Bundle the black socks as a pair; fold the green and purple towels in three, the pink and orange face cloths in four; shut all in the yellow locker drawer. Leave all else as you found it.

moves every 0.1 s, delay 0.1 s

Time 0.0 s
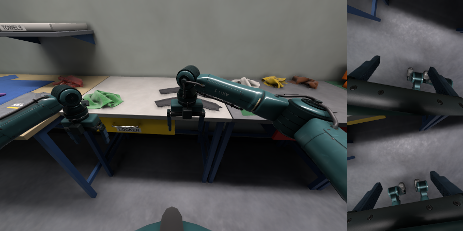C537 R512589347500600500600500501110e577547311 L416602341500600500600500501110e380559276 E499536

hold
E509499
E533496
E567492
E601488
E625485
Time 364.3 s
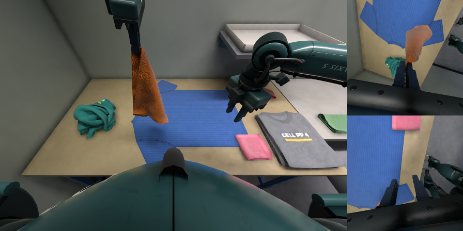C550 R552586321501600500535500406034e618531286 L474540344486597519500519402004e416503301 E500550

L498515500486498505500e516496504
L498515500487498505500e516497503
L497515500487498504500e517498504
L497514499486499504500e518499504
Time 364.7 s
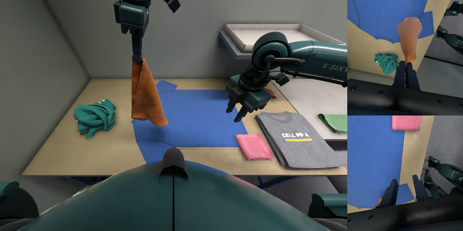C550 R552586321501600500535500406034e618531286 L473547344479598499502500400004e422501302 E500550

L497512499487499504500e518500505
L499508500492499503500e513501504
Le505501502
hold
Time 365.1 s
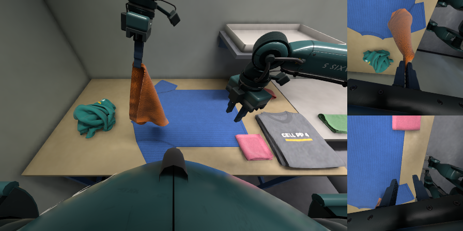C550 R552586321500600500535500406034e618531286 L472552344475595483504483401004e429501304 E500550

hold
hold
hold
L499500501
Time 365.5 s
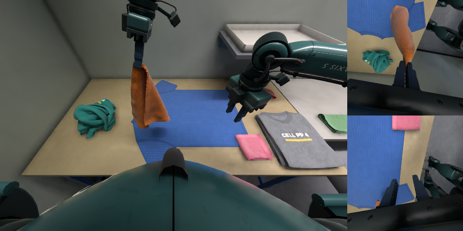C550 R552586321500600500535500406034e618531286 L472552344474595483504484401004e429501304 E500550

hold
hold
hold
hold
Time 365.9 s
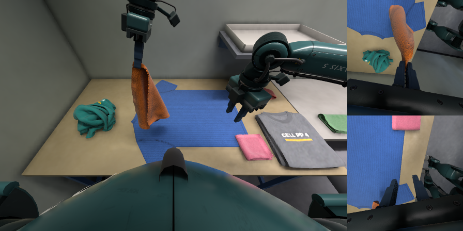C550 R552586321500600500535500406034e618531286 L472552344474595483504484401004e429502304 E500550

hold
L500500500499500500500
hold
hold
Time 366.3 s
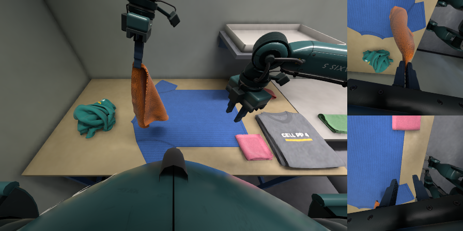C550 R552586321500600500535500406034e618531286 L472552344474595483504483401004e429502304 E500550

hold
hold
hold
hold
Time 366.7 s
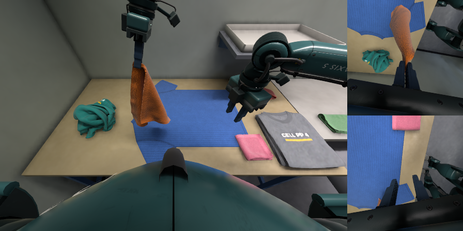C550 R552586321500600500535500406034e618531286 L472552344474595482504483402004e429502304 E500550

hold
hold
hold
hold
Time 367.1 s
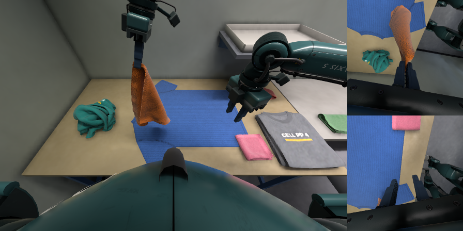C550 R552586321500600500535500406034e618531286 L472552344474595482504483402004e429502304 E500550

hold
hold
hold
hold
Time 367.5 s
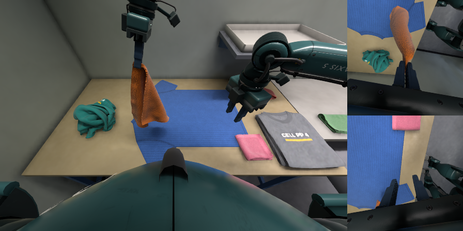C550 R552586321500600500535500406034e618531286 L472552344474595482504483402004e429502304 E500550

hold
hold
hold
hold
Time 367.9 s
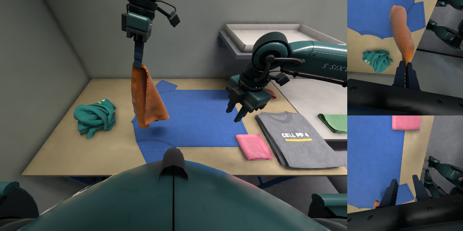C550 R552586321500600500535500406034e618531286 L472552344474595482504483402004e429502304 E500550

hold
hold
hold
hold
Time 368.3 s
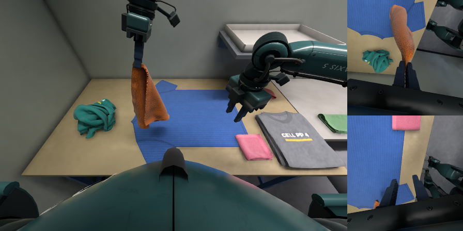C550 R552586321500600500535500406034e618531286 L472552344474595482504483402004e429502304 E500550

hold
hold
hold
hold
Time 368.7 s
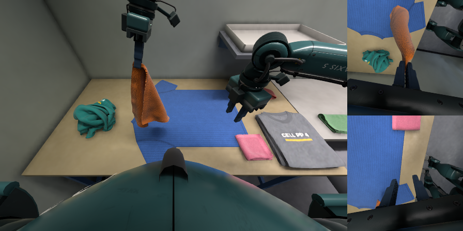C550 R552586321500600500535500406034e618531286 L472552344474595482504483402004e429502304 E500550

hold
hold
hold
hold
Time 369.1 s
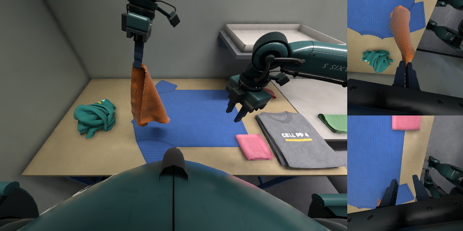C550 R552586321500600500535500406034e618531286 L472552344474595482504483402004e429502304 E500550

hold
hold
hold
hold
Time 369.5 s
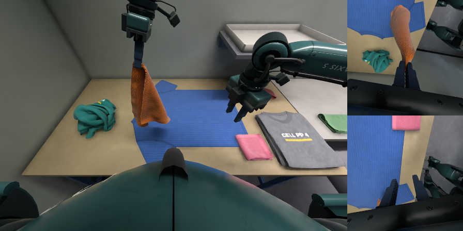C550 R552586321500600500535500406034e618531286 L472552344474595482504483402004e429502304 E500550

hold
hold
hold
hold
